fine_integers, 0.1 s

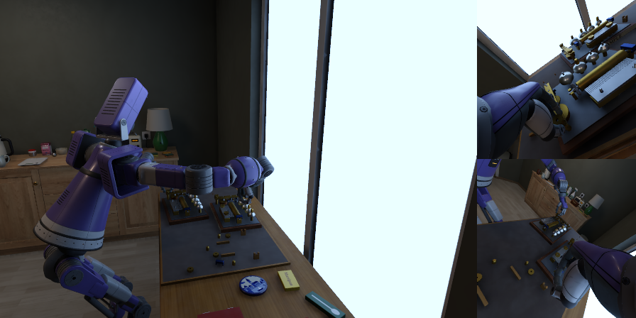R 472 -427 205, 0 0 -100, 18 98 0, 0, tips 17 39 106, 20 51 107, 6 43 68, -10 41 61. L 463 204 96, 1 0 -100, -89 45 -1, 18, tips 15 -30 124, 23 -63 126, 6 -64 125, -10 -40 62. Base. Camera -410 -1273 748, 68 68 -27, 71 -70 0
47173,-42736,20500,-2817,-31287,-13,0,1726,3944,10593,1953,5108,10743,644,4330,6838,-990,4134,6059,46270,20361,9597,-16459,26683,-98,1834,1517,-3022,12410,2332,-6320,12551,614,-6391,12472,-999,-4030,6211,0,0,0

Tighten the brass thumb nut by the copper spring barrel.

47182,-42751,20484,-2817,-31285,-11,0,1754,4071,10533,2022,4925,10639,641,4338,6874,-988,4136,6085,46296,20377,9591,-11632,29112,-139,353,1565,-4319,12060,2254,-5796,12421,614,-5888,12278,-999,-4026,5944,1,-6,0
